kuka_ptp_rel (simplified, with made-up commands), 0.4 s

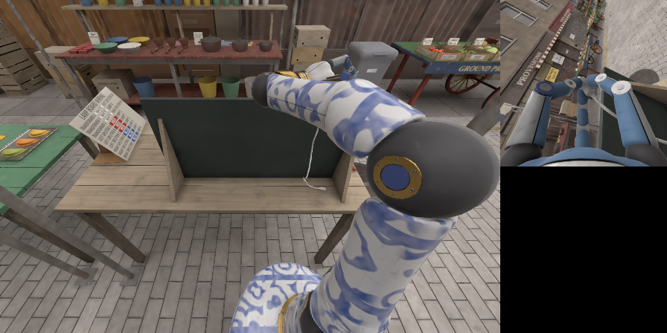R joints 32 12 56 98 82 -90 108, 553 -115 572, 43 -90 -4, 3 6 -100, 11, tips 0 -11 145, 13 5 146, -15 6 146. Torso joints 568. Base. Head 0 46. Camera 21 151 774, 70 0 -72, 0 -100 0

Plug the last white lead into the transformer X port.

PTP_REL {A1 1.32, A2 -4.10, A3 -1.08, A4 -5.14, A5 -2.22, A6 7.10, A7 -7.72}
GRIP(0.0)
